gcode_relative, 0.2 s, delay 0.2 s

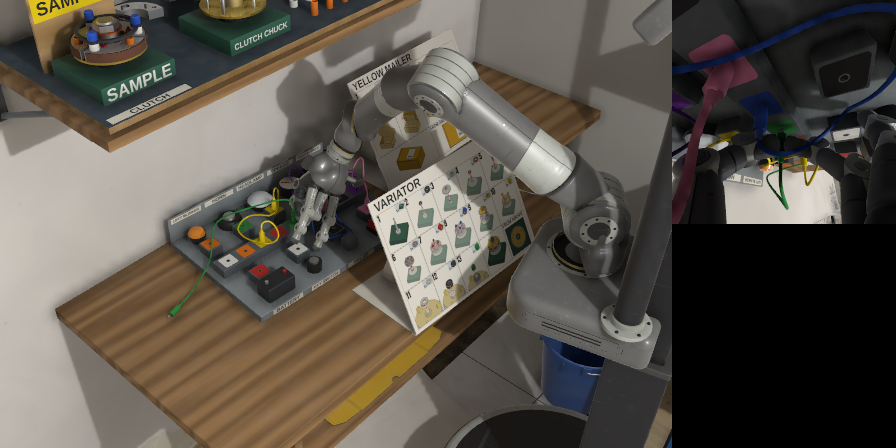R 709 38 923, 37 44 -82, -73 68 3, 4, tips 0 -17 159, 30 94 176, 0 10 161, -30 95 176. Base. Camera -122 1311 2116, 39 -68 -63, -87 -49 -1

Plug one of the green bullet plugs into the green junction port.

G91 G1 X-1.3 Y-1.3 Z-2.8 A0.0 B0.0 C0.0 S0.5
M100 (thumb) 0.0 -6.0 4.2
M100 (index) 0.0 -3.9 1.7
M100 (middle) 0.0 7.9 8.0
M100 (ring) 0.0 -4.1 1.5
